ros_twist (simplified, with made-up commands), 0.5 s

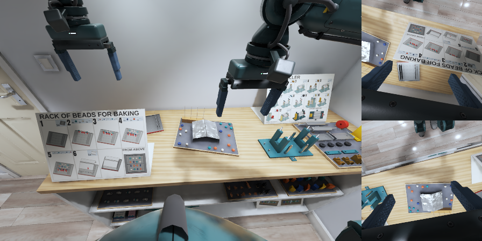R 378 -176 371, 0 0 -100, 0 100 0, 110. L 496 223 423, 0 0 -100, 0 100 0, 110. Base. Camera 114 -5 572, 76 -3 -65, -4 -100 0

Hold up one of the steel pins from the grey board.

right_twist: {linear: {x: 0.000, y: 0.000, z: 0.000}, angular: {x: 0.00, y: 0.00, z: 0.00}}
right_gripper: {position: 0.110}
left_twist: {linear: {x: 0.000, y: 0.000, z: 0.000}, angular: {x: 0.00, y: 0.00, z: 0.00}}
left_gripper: {position: 0.110}
cmd_vel: {linear: {x: 0.096, y: 0.143}, angular: {z: 0.045}}
